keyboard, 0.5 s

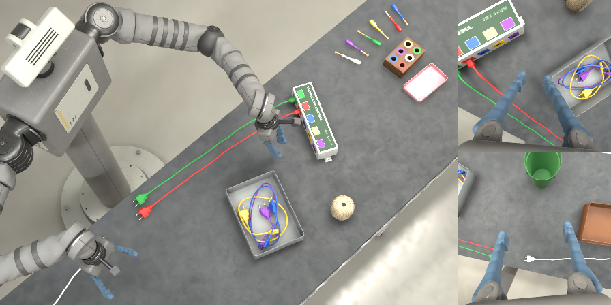R -376 1901 386, 30 94 -16, -47 0 -88, 124. L 105 2027 832, 25 96 -16, -34 -6 -94, 38. Camera 2145, -3 93 37, 100 3 0

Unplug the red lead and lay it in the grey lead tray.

L> d25 f16 w111 i2 q26 j7
